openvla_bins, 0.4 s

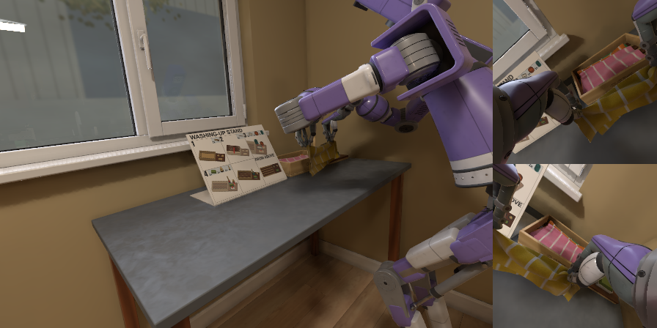R 407 -122 1172, 5 97 25, -62 -16 77, 0, tips 16 35 124, 21 46 124, 5 46 124, -13 47 121. L 269 -89 1068, 5 97 24, 63 16 -76, 0, tips 16 -35 123, 21 -47 125, 4 -43 123, -13 -47 121. Base. Camera 329, -8 -97 -21

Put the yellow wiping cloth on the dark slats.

128 128 128 128 128 128 0 128 128 128 128 128 128 128 128 128 128 128 128 128 128 128 128 128 128 0 128 128 128 128 128 128 128 128 128 128 128 128 129 98 127
